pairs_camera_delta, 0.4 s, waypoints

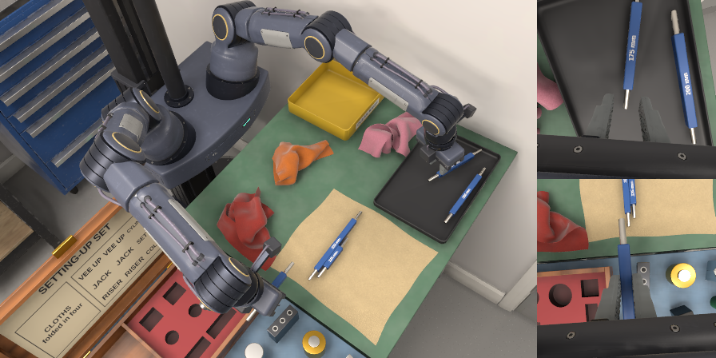R 2 221 962, 33 25 91, 78 48 -41, 13. L 424 -37 1206, 27 44 85, 51 69 -52, 29. Camera 1091, -10 -55 -83

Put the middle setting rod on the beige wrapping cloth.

R: position x=+0 y=+0 z=+0 grip=-13 | L: position x=+21 y=+0 z=+19 rotation rx=+0.3 ry=+0.8 rz=+0.0 grip=-1
